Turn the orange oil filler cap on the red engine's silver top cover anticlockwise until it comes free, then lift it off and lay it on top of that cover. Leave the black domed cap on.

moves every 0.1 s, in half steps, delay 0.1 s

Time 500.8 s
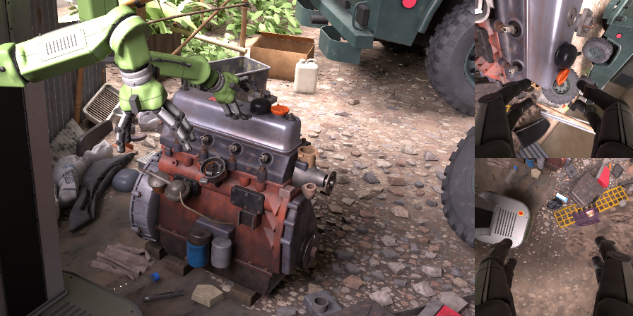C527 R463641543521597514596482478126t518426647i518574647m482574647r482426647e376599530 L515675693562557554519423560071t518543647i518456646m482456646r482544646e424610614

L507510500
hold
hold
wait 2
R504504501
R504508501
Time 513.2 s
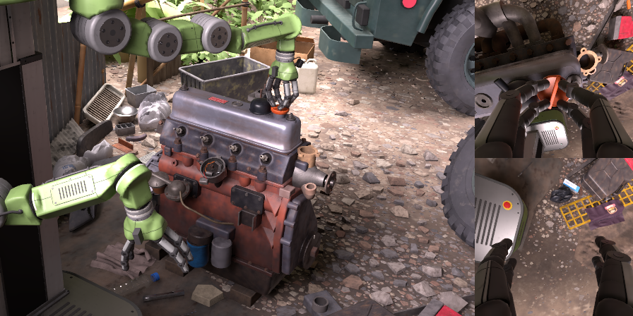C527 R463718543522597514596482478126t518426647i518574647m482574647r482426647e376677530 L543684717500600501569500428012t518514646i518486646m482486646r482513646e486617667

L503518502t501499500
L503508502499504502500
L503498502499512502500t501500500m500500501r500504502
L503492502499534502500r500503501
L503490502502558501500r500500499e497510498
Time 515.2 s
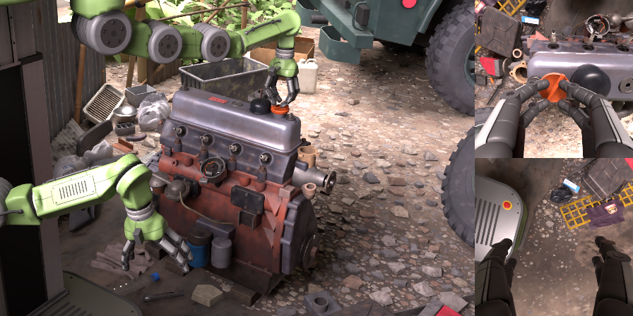C527 R463718543521597514596482478126t518426647i518574647m482574647r482426647e376677530 L543682716501600500428501570013t518514647i518485646m482485647r482514647e485623667

L505504503500614500500
L504506501500614500500
L503504502500614500500
L503506502500616500500
L505504503500612500500
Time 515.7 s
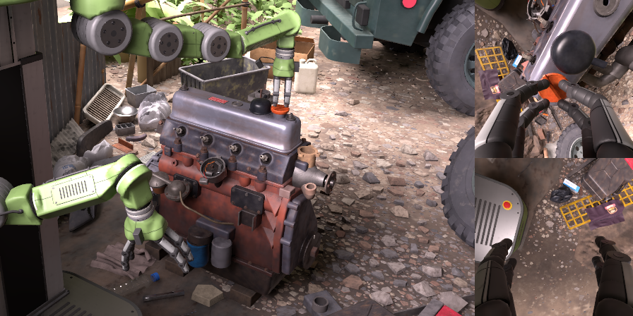C527 R463718543521597514596482478126t518426647i518574647m482574647r482426647e376677530 L543682716500600499515501599013t518514647i518485646m482485647r482514647e485623667

L505506503500588500500
L506510502500562500500
L504518501500532500500
L504522501500508500500
L505518503500484500500
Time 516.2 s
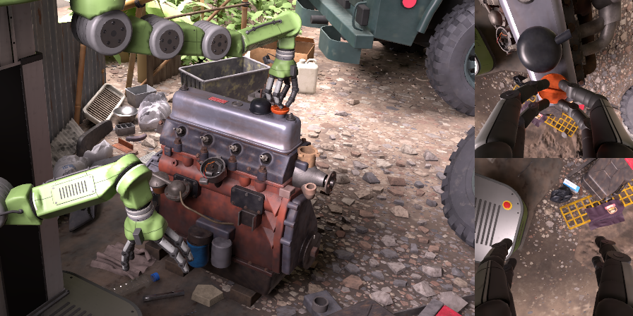C527 R463718543521597514596482478126t518426647i518574647m482574647r482426647e376677530 L543684716500600499576501565013t518514647i518485646m482485647r482514647e485623667

L505512503502466501500
L503512502502444501500
L505512503500424500500
L505512503500404500500m500501500
L505512503499392502500
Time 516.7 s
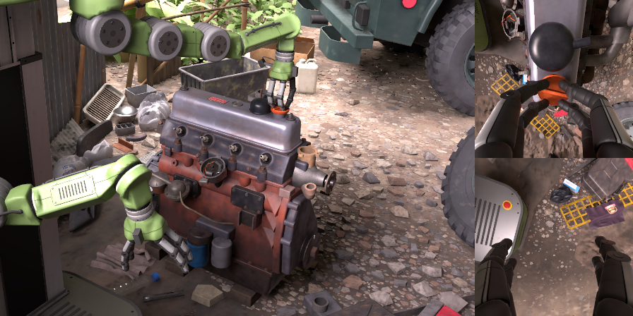C527 R463718543521597514596482478126t518426647i518574647m482574647r482426647e376677530 L543684716501600500538500593013t518514646i518485646m482485647r482514647e485623667

L505512503499388502500
L505512503500386500500
L504512501500386500500t501500500
L504512501498386499500m500502499
L504512501497388500500
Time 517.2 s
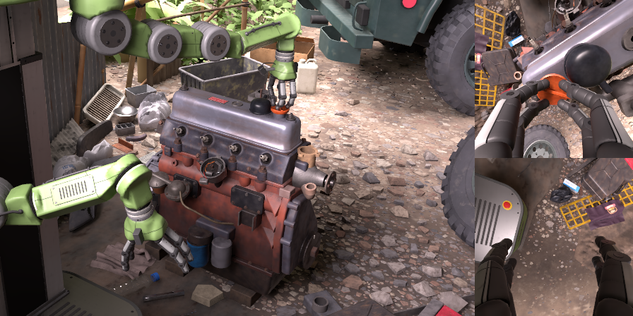C527 R463718543521597514596482478126t518426647i518574647m482574647r482426647e376677530 L543684717501600500449500586013t518515646i518486646m482485647r482514646e485622667

L504512501499388502500m500501500
L504512501500388500500m500499500
L504512501500386500500m500499501
L504512501498386499500t500500501i500500501
L504512501498386499500
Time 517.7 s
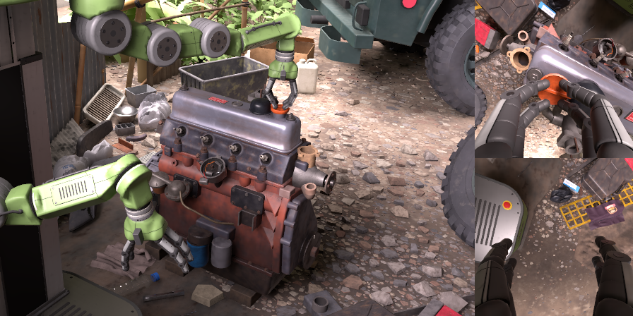C527 R463718543521597514596482478126t518426647i518574647m482574647r482426647e376677530 L543684717500600501401501490013t519515646i518486646m482486646r482514646e485618667

L504512501500386500500
L506512502499388502500
L506512502500388500500
L506512502500386500500i500499500
L506512502500386500500
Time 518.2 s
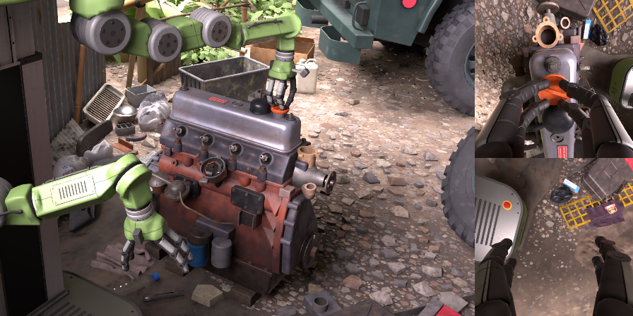C527 R463718543521597514596482478126t518426647i518574647m482574647r482426647e376677530 L543684716500600501458501409012t518514647i518486647m482486647r482514646e486611667

L505512503499390502500
L505512503499408502500
L505512503500430500500
L505512503502460501500
Lt500500499
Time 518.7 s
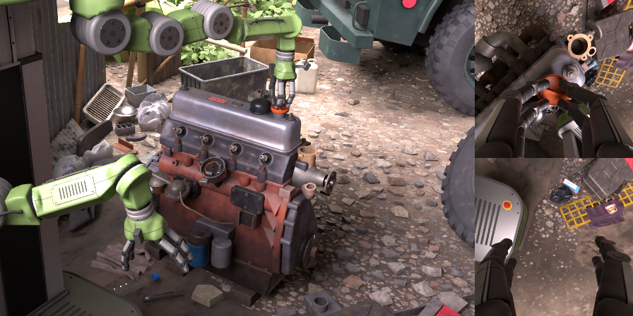C527 R463718543521597514596482478126t518426647i518574647m482574647r482426647e376677530 L543684716500600500533500406013t518514647i518486647m482486647r482514646e486608668

L505512503499496502500m500499500
hold
hold
L503504502500504500500t500503500i500496500m500495500r500504500e498498499
L503498502500508500500t500509501i500489500m500489500r500511500e497500498
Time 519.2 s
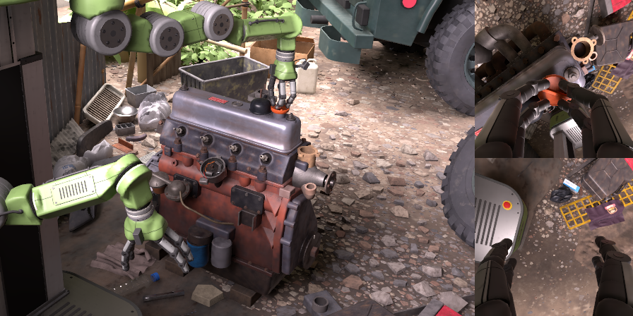C527 R463718543521597514596482478126t518426647i518574647m482574647r482426647e376677530 L543684716500600500539500408013t518514646i518486646m482486646r482514646e486609668

L505492503500518500500t500514501i500483500m500485500r500516500e497506498
L506490502500528500500t500517500i500483500m500483500r500517500e493514495
Re498500499 L504494501500540500500t500515500i500485500m500485500r500515500e495530497
Re497494500 L503502502500548500500e497540498
Re497492500 L503506502499552502500e497536500
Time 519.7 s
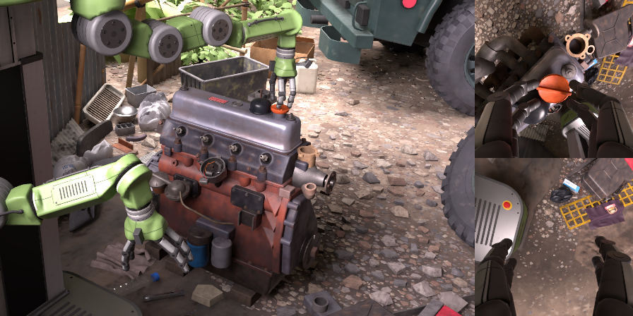C527 R463718543521597514596482478126t518426647i518574647m482574647r482426647e376677530 L543681716500600501514501401054t518535647i518465647m482465647r482535647e485615667

L503506502499552502500
R502504501 L503504502500552500500
L503504502500552500500
L503504502500552500500
L504506501500554500500
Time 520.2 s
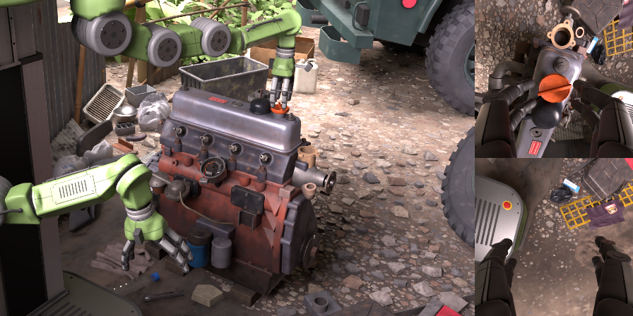C527 R463718543521597514596482478126t518426647i518574647m482574647r482426647e376676530 L543681717500600500465500406059t518537647i518462647m482462646r482538646e485620667

L504506501500554500500
L503506502500550500500
L503506502502540501500
L503508502502528501500
L504508501499514502500
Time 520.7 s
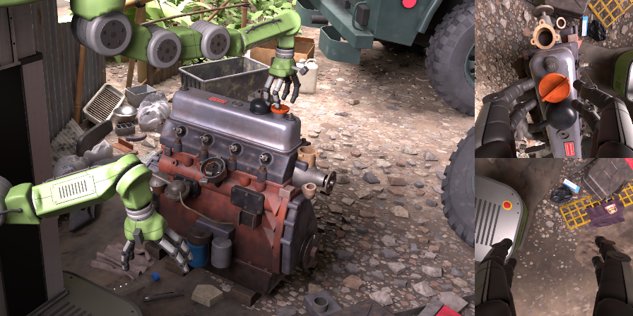C527 R463718543521597514596482478126t518426647i518574647m482574647r482426647e376676530 L543682716501600501428501430059t518537647i518462647m482462646r482538646e485622666

hold
L503504502500500500500
hold
hold
L503516502
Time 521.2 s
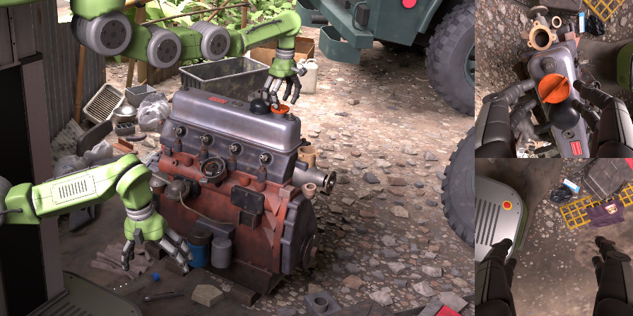C527 R463718543521597514596482478126t518426647i518574647m482574647r482426647e376676530 L543682716500600501426501433059t518537647i518462647m482462646r482538646e485622666

L502526504497500500500
L502528504
L505522503t500497500i500503500m500503500r500497500
L506516502t500495500i500505500m500505500r500495500
L506508502502498501500t500495500
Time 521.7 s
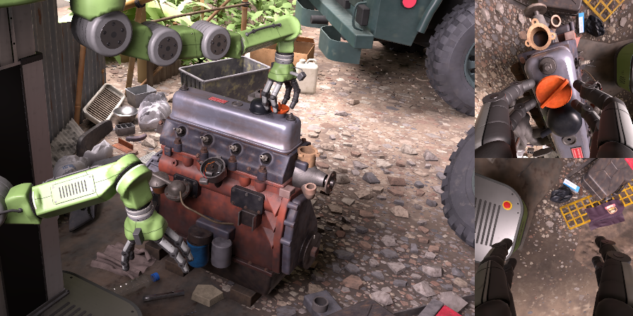C527 R463718543521597514596482478126t518426647i518574647m482574647r482426647e376676530 L543687717500600499426500433057t518536647i518463647m482463647r482537646e485622667

Lt500495500i500505500m500505500r500495500
L503506502500498500500t500494500i500505500m500505500r500495500
Lt500499500i500505500m500505500r500495500
L503504502500494500500t500498500i500502500m500502500r500499500
L505504503500478500500t500491498i500512498m500512498r500489498
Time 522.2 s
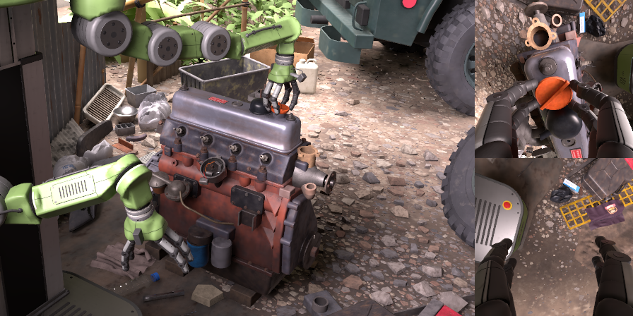C527 R463718543521597514596482478126t518426647i518574647m482574647r482426647e375676530 L543687716500600500427500432048t518532647i518467647m482468647r482531647e485622667

L503504502500462500500t500483495i500522494m500522494r500479494
L503504502500444500500t500479493i500528491m500527491r500473491
L503504502499436502500
L505502503499456502500m500526491
L505500503500482500500
